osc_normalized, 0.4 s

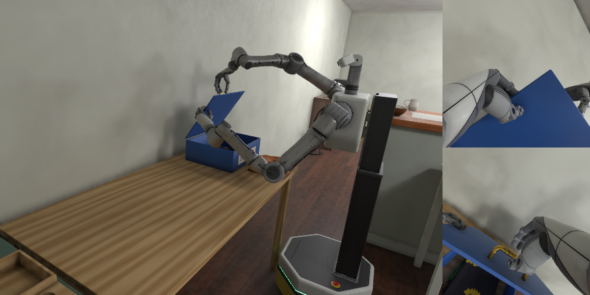R 762 103 1204, -8 0 -100, 100 -1 -8, 29, tips 15 28 134, 25 73 136, 6 74 136, -11 74 131. L 769 261 1108, 36 -90 22, -77 -43 -48, 5, tips 17 -39 133, 24 -60 135, 6 -60 136, -11 -63 131. Base. Camera -85 1692 1426, 44 -84 -31, -87 -48 7

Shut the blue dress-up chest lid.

[0.002, 0.006, -0.063, -0.002, 0.003, 0.013, 0.44, 0.000, 0.000, 0.000, 0.000, 0.000, 0.000, 0.000, 0.000, 0.000, 0.000, 0.000, 0.000, 0.000, 0.000, 0.000, 0.000, 0.000, 0.000, 1.00, 0.000, 0.000, 0.000, 0.000, 0.000, 0.000, 0.000, 0.000, 0.000, 0.000, 0.000, 0.000, 0.000, 0.000, 0.000]
